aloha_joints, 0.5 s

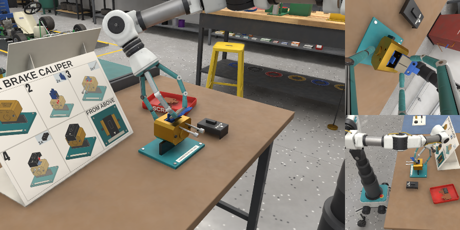R joints 92 14 -116 52 -59 104 35, 499 -81 138, -59 -12 -79, -80 6 59, 86, tips 0 -87 200, 28 13 200, -27 13 200. Torso joints 393. Base. Camera 74 613 527, 48 -76 -44, -84 -54 2
[1.598, 0.246, -2.032, 0.914, -1.022, 1.818, 0.615, 0.49, 0.000, -0.087, 0.200, 0.028, 0.013, 0.200, -0.027, 0.013, 0.200, 0.393, 0.000, 0.000, 0.000]

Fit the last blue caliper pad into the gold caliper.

[1.596, 0.253, -2.028, 0.940, -1.035, 1.783, 0.634, 0.41, 0.000, -0.087, 0.200, 0.007, 0.010, 0.195, -0.007, 0.011, 0.195, 0.393, 0.000, 0.000, 0.000]
